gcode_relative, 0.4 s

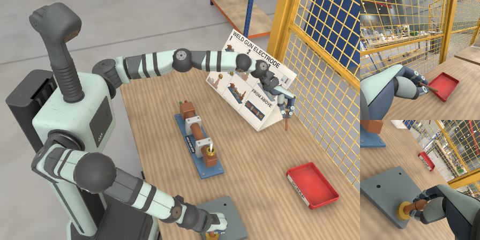R 571 -215 937, -1 -1 -100, 86 51 -2, 12, tips 13 24 104, 20 51 106, 5 48 105, -8 34 52. L 770 222 1072, 17 -68 -71, -97 -25 1, 0, tips 12 -33 105, 21 -46 106, 5 -41 105, -8 -35 52. Base. Camera 580 -648 1909, -17 66 -73, 97 23 -2

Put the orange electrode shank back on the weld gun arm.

T1 G91 G1 X0.1 Y0.8 Z26.7 A0.0 B0.0 C0.0 S0.2
T1 M100 (thumb) 0.0 3.4 -1.9
T1 M100 (index) 0.1 -2.2 -1.0
T1 M100 (middle) 0.0 -1.2 -1.1
T1 M100 (ring) 0.0 0.1 -2.7
T2 G91 G1 X-0.1 Y0.0 Z0.3
